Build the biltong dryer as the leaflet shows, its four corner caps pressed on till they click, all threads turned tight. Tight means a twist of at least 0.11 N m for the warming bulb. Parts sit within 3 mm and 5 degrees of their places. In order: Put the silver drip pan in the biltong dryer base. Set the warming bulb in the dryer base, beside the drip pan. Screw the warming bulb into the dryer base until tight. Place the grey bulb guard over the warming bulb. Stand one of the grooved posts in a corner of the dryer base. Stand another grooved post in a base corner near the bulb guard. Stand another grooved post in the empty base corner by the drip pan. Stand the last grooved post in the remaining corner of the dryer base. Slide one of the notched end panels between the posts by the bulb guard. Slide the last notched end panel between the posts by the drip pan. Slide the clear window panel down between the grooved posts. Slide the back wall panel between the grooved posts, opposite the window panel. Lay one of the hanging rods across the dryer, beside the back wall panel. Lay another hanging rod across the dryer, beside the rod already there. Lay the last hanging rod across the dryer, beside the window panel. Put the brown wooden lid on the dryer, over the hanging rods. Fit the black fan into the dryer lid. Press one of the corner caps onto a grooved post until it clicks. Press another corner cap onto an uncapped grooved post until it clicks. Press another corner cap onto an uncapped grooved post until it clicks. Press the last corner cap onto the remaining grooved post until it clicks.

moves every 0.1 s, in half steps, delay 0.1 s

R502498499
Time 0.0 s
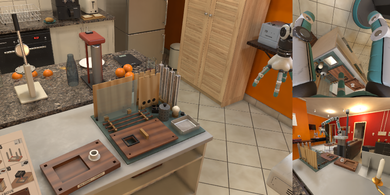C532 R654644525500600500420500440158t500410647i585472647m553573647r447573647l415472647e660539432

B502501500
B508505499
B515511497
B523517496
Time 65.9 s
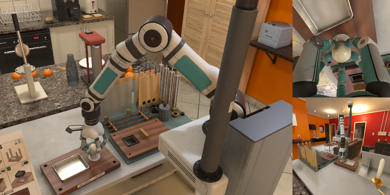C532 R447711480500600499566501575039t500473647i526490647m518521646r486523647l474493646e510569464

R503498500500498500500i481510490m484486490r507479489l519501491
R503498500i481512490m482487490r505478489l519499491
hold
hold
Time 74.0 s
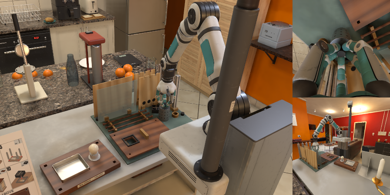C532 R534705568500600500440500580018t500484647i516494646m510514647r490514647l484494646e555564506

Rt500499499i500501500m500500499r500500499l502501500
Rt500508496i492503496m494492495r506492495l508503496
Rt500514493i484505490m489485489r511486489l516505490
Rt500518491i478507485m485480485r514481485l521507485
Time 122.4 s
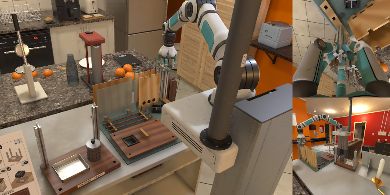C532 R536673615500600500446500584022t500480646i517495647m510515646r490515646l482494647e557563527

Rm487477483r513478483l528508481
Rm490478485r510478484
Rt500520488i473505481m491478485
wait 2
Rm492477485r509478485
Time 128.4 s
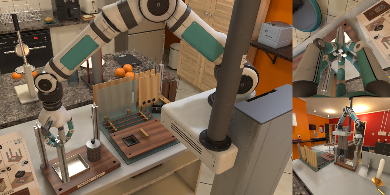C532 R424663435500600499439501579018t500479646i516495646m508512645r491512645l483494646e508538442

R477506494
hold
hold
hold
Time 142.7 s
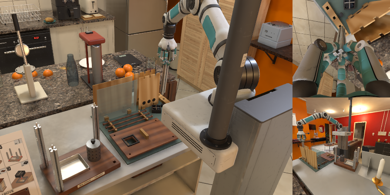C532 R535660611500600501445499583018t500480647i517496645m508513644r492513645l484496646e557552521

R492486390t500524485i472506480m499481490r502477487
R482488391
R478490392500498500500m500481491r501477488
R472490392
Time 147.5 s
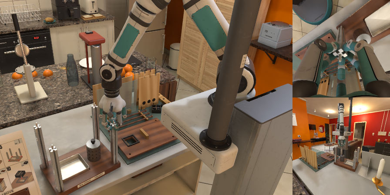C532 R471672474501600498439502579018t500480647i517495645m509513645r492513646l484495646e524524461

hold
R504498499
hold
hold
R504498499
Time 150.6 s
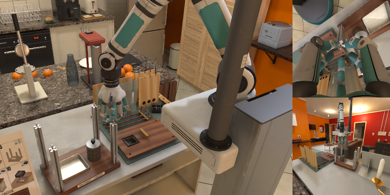C532 R471661474502600498438503579036t500474647i525492647m515521646r485521647l475492646e531519459

hold
Rt500497501i504498502m502503501r498503501l496499502
Rt500481505i519493505m511515505r489515505l475492506
Rt500459506i558481500m524533506r476533505l447483503
Rt500447501i577475485m531543501r471540501l431478490
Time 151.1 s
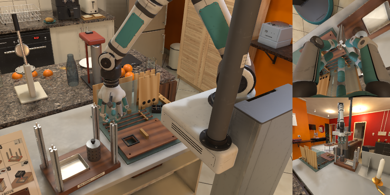C532 R471661474502600497438503579046t500469648i530490649m518525648r482525648l469490649e531519459

Rt500456495i565479479m527537495r472538495l443481483
Rt500474494m517523494
Rt500489496i515495489
Ri506498494l488496490
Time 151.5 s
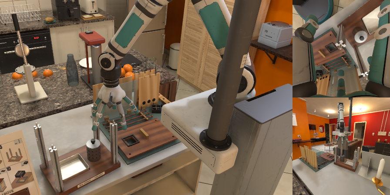C532 R471661474502600497438503579155t500413648i607465635m550568648r450569649l400467639e531519459

Ri503499497
R507498513t500509500m498498500r502498500l493498494
R514498537501502501500t500512500m496495500r504495500
R523500565t500512500m495492500r505492500
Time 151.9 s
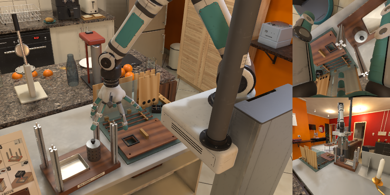C532 R471661475502600498438503579158t500412647i610464632m552572647r448572647l389464630e531519459

R530500589501502501500t500508499m494492499r506492499
R534500602503502503500t500506499m494492499r506491499
R534498605504502501500t500504500m494492500r506491500
R535498603504502501500t500504500m494492500r506491500
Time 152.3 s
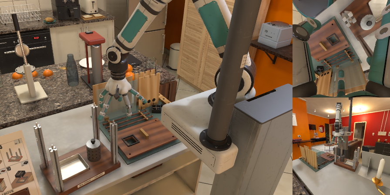C532 R476662493500600498440502580135t500426646i611464631m545562647r455562647l387463629e534519466

R535500603504502501500t500505500m494491500r506491500
R535500603504504501500t500507500m494491500r507491500
R537500605t500508500m494491500r507491500
R537500605504502501500t500508500m493491500r507491500
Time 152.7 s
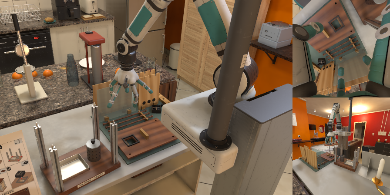C532 R483662516499600500441499581114t500432646i611464631m538551647r463551647l387463629e536521476

R537500605504502501500t500508500m493491500r507491500
R537500605504502501500t500508500m493491500r507490500
R538500603504504501500t500508500m493490498r507490497
R539502602t500508500m493490493r507490492
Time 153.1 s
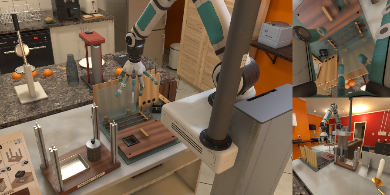C532 R490662539498600502442497582090t500442647i611464631m530541647r471540647l387463629e539525486

R539500602504502501500t500509500m493490490r507491490
R539502602504502501500t500510498m494492488r506492489
R539502602504502501500t500511495m494492492r506492493
R539500602503502503500t500511491m494492496r506492496
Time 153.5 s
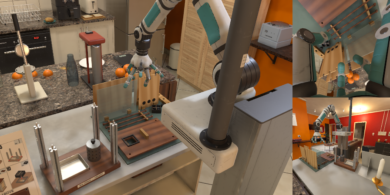C532 R498663561497600504444495583062t500453646i611464631m521528637r480528636l387463629e542531497

R539500602503504503500t500511490m494492499r506492499
R539500602504504501500t500510491m497495499r503495499
R539502599504502501500t500510495m497496500r502497500
R534500585504502501500t500508498
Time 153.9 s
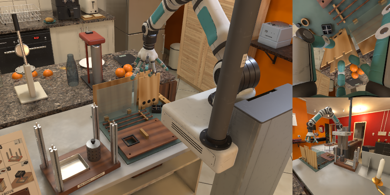C532 R506664584496600505446493584038t500467635i611464631m514520633r486519633l387463629e545539508

R525500565t500507499m499499500
R517498540t500501500m499499499
Rt500503500i503499497
Rt500502500
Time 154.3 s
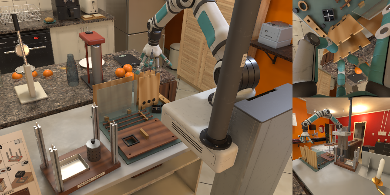C532 R512664599495600507447492584030t500476633i611464631m513518633r487518633l387463629e547546515

R500498497
hold
R501512499
R501534499501500501500
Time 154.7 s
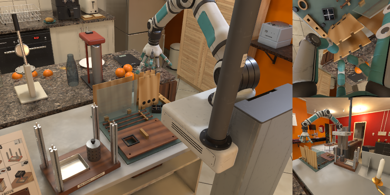C532 R512664599495600507447491584028t500478633i612463630m513517632r487518633l387463629e547546515

R501556496i501500499
R501568496
R501566496501500499500
R500554497
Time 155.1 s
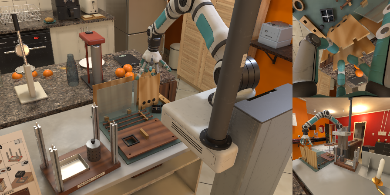C532 R511675599495600507447491584028t500478633i611464630m513517632r487518633l387463629e546552518

R501536496t500504500m498498500r502497500
R504516496t500502499m499499500r501498499
R504502496t500507496i499500500m496495497r504494496l504501504
Rt500502500i502499498m499498500r502498500l499500500
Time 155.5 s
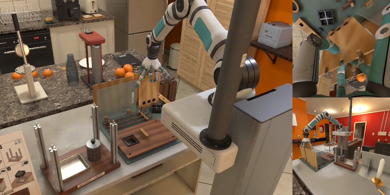C532 R511684598496600508447491584024t500480633i611464631m512516632r488516633l387463629e545557520

Rt500503499i501499498m499498499r502498499l501500501
Rt500506497i499500500m497495497r504495497l503501503
Rt500501501i503499497m499499501r501499501l499500499
Rt500502502m498498502r502498502
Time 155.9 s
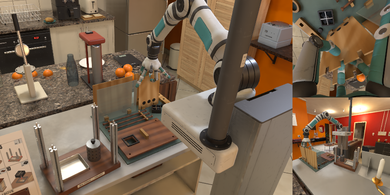C532 R511684598496600508447491584016t500485630i608464633m510513631r491513631l390464632e545556520

R503496497t500501503m499499503r501499503l497499497
Rt500503501m498497501r502497501
Rt500504500m497496500r503496500
Rt500505501m497496500r503495500
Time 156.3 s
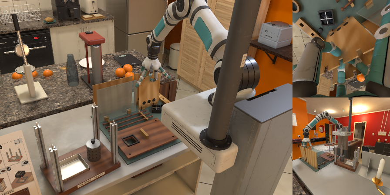C532 R511683598496600508447491584010t500488632i610464631m508511633r493511633l390464632e545556520

Rt500505500m497496499r503496499
Rt500499500m496495500r502499499
Rt500504496i502500498m497497496r503496496
Rt500510491i499501501m493492491r507492491l501500500
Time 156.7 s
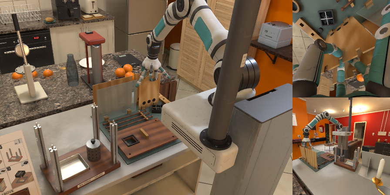C532 R511683598496600508447491584004t500490633i611464631m506507635r493508634l390464632e545556520

Rt500516487i496501503m491489486r510488487l503501503
Rt500516486i494502505m490488486r510487486l506502505
Ri495502504l505502504
Ri497501502l505502504
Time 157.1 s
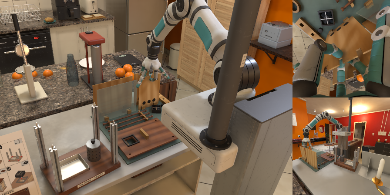C532 R511684598496600508447491584002t500492632i603466638m506508633r494508633l395466636e545556520

Rt500515487i498501501l505502504
hold
hold
hold
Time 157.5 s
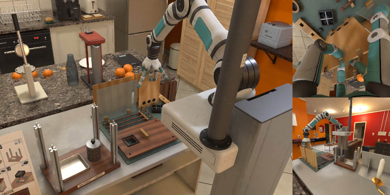C532 R511684598496600508447491584002t500492632i596469643m506508633r494508633l400468640e545556520

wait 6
R503498500
R503500500
hold
hold
R503474500
R503448500
R506432497
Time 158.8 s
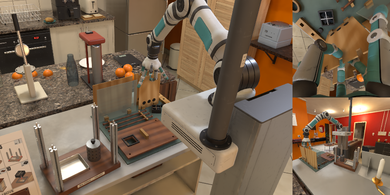C532 R512682598496600508447491584002t500492632i596469643m506508633r494508633l401468640e545555519

R510434490500502500500i504498497m491486485r509486485
R520442486500510500500
R528452475500516500500
R523454458500520500500
